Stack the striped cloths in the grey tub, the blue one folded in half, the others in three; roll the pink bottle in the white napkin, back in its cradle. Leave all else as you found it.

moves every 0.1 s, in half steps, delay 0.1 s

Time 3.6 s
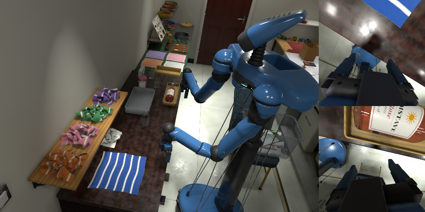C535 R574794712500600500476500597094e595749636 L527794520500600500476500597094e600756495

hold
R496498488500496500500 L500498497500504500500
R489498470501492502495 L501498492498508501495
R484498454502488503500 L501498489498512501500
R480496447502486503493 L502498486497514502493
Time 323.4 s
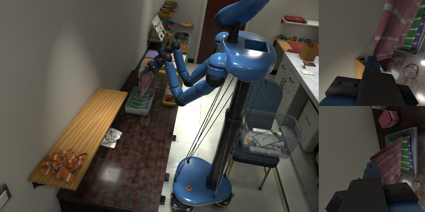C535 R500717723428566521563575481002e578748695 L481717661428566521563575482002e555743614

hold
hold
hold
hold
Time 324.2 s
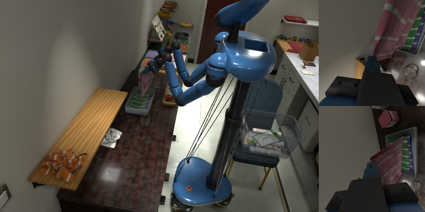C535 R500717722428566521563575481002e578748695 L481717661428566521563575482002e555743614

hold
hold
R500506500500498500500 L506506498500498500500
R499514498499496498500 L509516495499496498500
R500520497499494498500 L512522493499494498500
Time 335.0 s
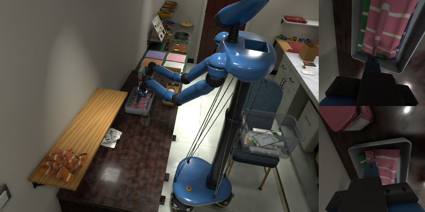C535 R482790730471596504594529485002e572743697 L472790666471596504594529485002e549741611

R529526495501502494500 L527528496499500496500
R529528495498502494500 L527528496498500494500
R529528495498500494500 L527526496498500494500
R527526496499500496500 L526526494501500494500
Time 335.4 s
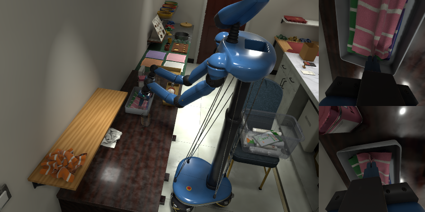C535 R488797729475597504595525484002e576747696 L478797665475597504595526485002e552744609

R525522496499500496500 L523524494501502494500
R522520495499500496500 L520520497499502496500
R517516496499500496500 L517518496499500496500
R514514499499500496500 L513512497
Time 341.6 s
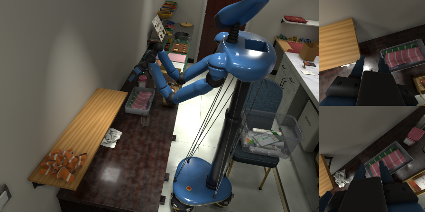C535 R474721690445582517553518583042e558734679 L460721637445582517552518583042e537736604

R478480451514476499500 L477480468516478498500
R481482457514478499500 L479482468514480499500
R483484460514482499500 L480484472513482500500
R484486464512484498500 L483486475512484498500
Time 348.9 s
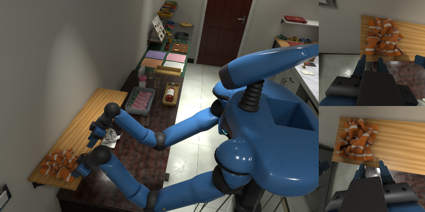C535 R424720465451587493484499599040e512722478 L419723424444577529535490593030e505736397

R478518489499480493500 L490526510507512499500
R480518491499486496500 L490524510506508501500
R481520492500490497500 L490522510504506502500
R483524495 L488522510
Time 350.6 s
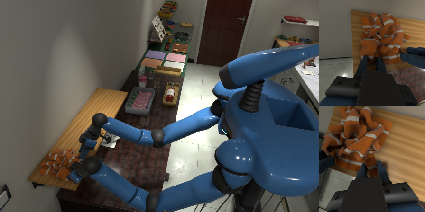C535 R413738462457589486470500595032e510719480 L410737429446575538543486589027e507737395

R502504499 L502504499
R502504499 L502506499
R500502500
hold
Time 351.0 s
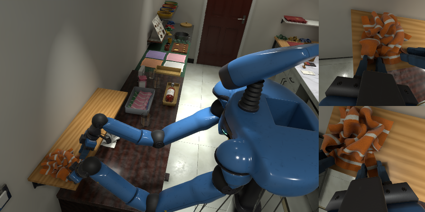C535 R413739462457589486470500595032e510719480 L410738429446575538543486589027e507738395

R500502500
R500504500500500500494 L500502500
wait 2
L500504500
R500506500
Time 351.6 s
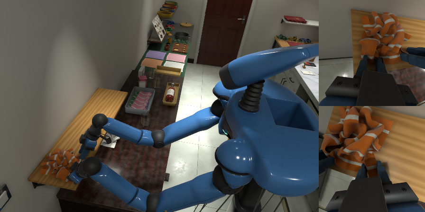C535 R413739462457589486470500595027e510719480 L410738429446575538543486589027e507738395

hold
R498506501500500500492
hold
R500506503
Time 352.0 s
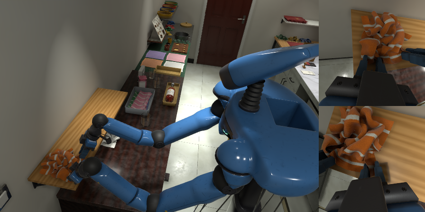C535 R413739462456589486470500595019e510720480 L410738429446575538543486589027e507738395

hold
R500506503502500499496
R498506504
hold
hold
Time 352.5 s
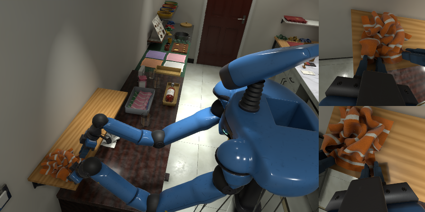C535 R413739462456589486470500595015e510720480 L410738429446575538543486589027e507738395

R498506501500500500494
R498506504
R498506504
L498504501
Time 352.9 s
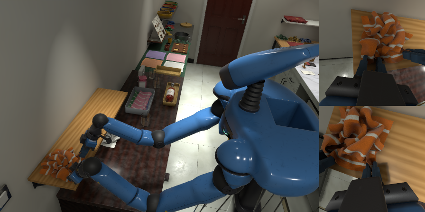C535 R413739462456589486470500595008e511720480 L410738429446575538543486589027e507738395

R498506501502500499495
hold
R498506504
hold
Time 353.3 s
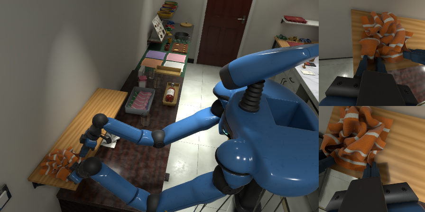C535 R413739462456589486470500595005e510720480 L410738429446575538543486589027e507738395

R498506504
R498506504
hold
hold
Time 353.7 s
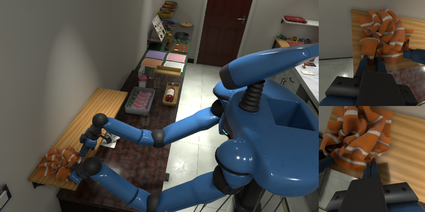C535 R413739463456589486470500595005e510720480 L410738429446575538543486589027e507738395

hold
R502498509500506500500
R507492515500510500500
R511486520498514501500
R513484523498516501500
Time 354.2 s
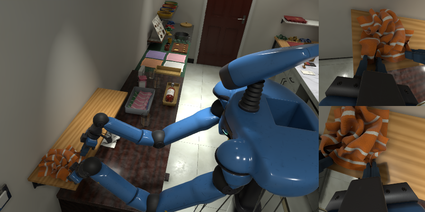C535 R413738464456589488473500596005e511721481 L410738429446575538543486589027e507738395

R515488529500516503500
R516492536500518503500
R516494546500518503500
R516496552500518503500
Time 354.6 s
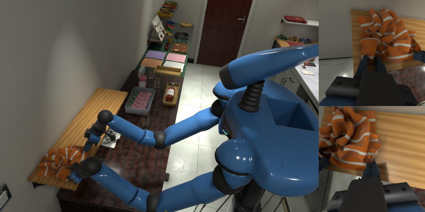C535 R417736471453588493486500599005e513724482 L410738429446575538543486589027e507738395

R514498556500520503500
R514500553501518502500
R513500551501516502500
R511502552500514503500
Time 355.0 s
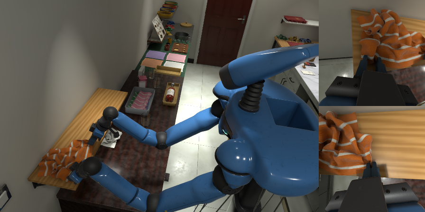C535 R420735483450587500500500600005e516728486 L410738429446575538542486589027e507738395

R511502552500514503500
R511502552501514502500
R509504549501512502500
R508506545501512502500
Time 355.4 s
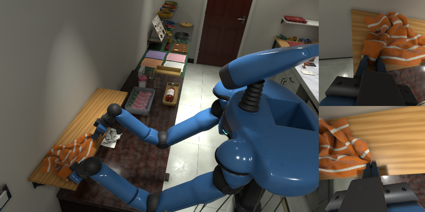C535 R423735496449586506512500599005e518732492 L410738429446575538543486589027e507738395

R506504536501510502500
R505502529501506502500
R502502516
R501502504500502500500
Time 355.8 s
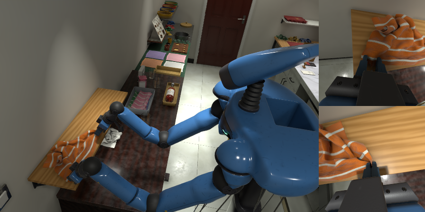C535 R424736503448585509518500598005e519733494 L410738429446575538543486589027e507738395

hold
R499500498
hold
hold
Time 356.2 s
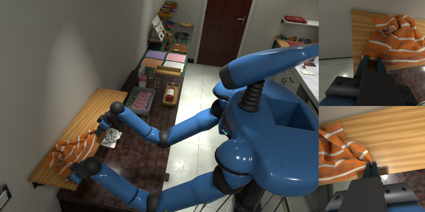C535 R425736503448585510519500598005e520733494 L410738429446575538543486589027e507738395

hold
R497500500
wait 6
L498504501497496500500
L497506502492490499500
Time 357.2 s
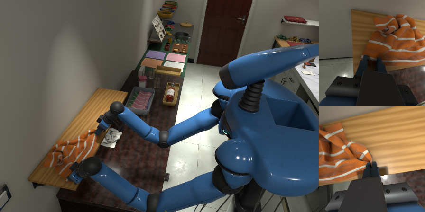C535 R424736503448585510519500598005e519733494 L410738429446575537542486590027e507738396

L497508502487486500500
L496508501484484500500
L496506501486486498500
L497506502489490499500
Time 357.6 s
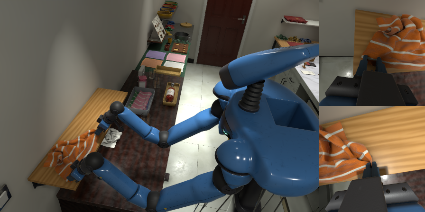C535 R424736503448585510519500598005e519733494 L410738429442578526534494594027e508738399

L498504501494494499500
L498504501
L498506501
L501506502500500500494
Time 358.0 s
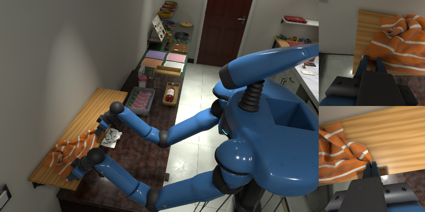C535 R424736503448585510519500598005e519733494 L409738430441579519529499596027e507737401

hold
L500506503499500498490
L501506504499500498490
L501508504502500499495
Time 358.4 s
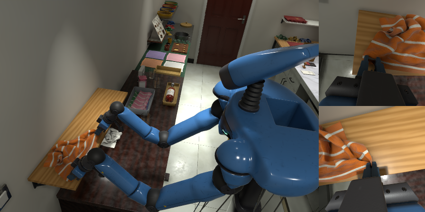C535 R424736503448585510519500598005e519733494 L409738430441579518529499596018e508737401

L502508506502500499500
L502508506499500498491
L501508507
L501506507500500497495
